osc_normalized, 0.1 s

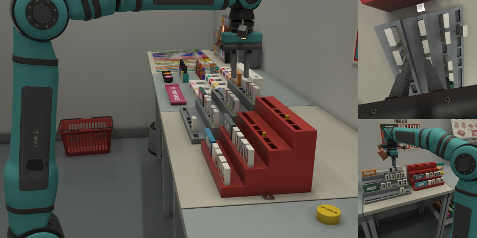R 564 365 185, 0 -1 -100, -95 -30 0, 26. Camera 624 -823 432, -19 93 -31, 98 20 -1

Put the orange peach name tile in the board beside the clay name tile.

[-0.018, 0.148, 0.004, 0.000, 0.000, 0.000, 0.53]
